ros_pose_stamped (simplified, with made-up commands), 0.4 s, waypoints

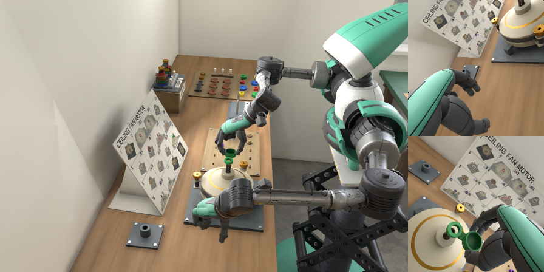R 461 144 178, 0 1 -100, 100 -2 0, 31, tips 15 23 124, 23 68 125, 6 69 125, -10 43 56, -22 42 51. L 488 495 151, -1 1 -100, -70 72 1, 52, tips 15 -13 124, 23 -80 125, 6 -80 125, -10 -40 66, -21 -39 59. Base. Camera 456 1283 926, 7 -85 -52, -99 -10 3
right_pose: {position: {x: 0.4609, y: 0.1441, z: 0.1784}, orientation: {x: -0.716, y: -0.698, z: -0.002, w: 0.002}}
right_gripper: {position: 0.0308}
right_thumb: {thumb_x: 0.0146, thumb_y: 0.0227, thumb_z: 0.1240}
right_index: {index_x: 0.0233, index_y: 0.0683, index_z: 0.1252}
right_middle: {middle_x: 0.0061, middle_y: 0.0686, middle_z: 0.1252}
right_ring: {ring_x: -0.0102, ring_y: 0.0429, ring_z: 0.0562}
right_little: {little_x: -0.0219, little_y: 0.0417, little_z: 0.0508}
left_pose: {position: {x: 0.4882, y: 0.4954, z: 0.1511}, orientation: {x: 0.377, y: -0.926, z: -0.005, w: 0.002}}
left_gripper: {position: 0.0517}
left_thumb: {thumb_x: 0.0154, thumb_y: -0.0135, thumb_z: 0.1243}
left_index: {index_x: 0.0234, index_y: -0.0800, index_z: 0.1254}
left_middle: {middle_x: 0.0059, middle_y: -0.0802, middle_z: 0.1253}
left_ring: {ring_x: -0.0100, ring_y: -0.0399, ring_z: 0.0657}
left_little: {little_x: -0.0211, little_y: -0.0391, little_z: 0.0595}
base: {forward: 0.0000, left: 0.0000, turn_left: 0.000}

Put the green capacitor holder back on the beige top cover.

right_pose: {position: {x: 0.4602, y: 0.1433, z: 0.1706}, orientation: {x: -0.716, y: -0.698, z: -0.002, w: 0.003}}
right_gripper: {position: 0.0160}
right_thumb: {thumb_x: 0.0156, thumb_y: 0.0409, thumb_z: 0.1192}
right_index: {index_x: 0.0227, index_y: 0.0592, index_z: 0.1234}
right_middle: {middle_x: 0.0064, middle_y: 0.0593, middle_z: 0.1222}
right_ring: {ring_x: -0.0106, ring_y: 0.0424, ring_z: 0.0559}
right_little: {little_x: -0.0215, little_y: 0.0417, little_z: 0.0508}
left_pose: {position: {x: 0.4880, y: 0.4952, z: 0.1510}, orientation: {x: 0.377, y: -0.926, z: -0.005, w: 0.002}}
left_gripper: {position: 0.0519}
left_thumb: {thumb_x: 0.0152, thumb_y: -0.0136, thumb_z: 0.1243}
left_index: {index_x: 0.0234, index_y: -0.0799, index_z: 0.1254}
left_middle: {middle_x: 0.0057, middle_y: -0.0807, middle_z: 0.1252}
left_ring: {ring_x: -0.0101, ring_y: -0.0398, ring_z: 0.0657}
left_little: {little_x: -0.0207, little_y: -0.0391, little_z: 0.0595}
base: {forward: 0.0000, left: -0.0001, turn_left: 0.000}
